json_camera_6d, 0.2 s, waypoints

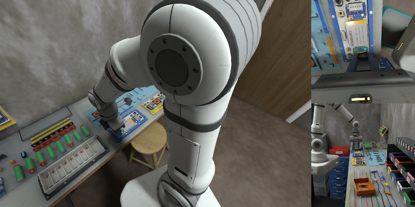R -177 129 601, 0 68 73, 71 51 -48, 30. Camera 557, 0 -68 -73
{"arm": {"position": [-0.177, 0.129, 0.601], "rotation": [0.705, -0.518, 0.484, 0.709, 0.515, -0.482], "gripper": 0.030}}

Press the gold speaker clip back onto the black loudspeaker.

{"arm": {"position": [-0.177, 0.132, 0.604], "rotation": [0.705, -0.518, 0.484, 0.709, 0.515, -0.482], "gripper": 0.022}}
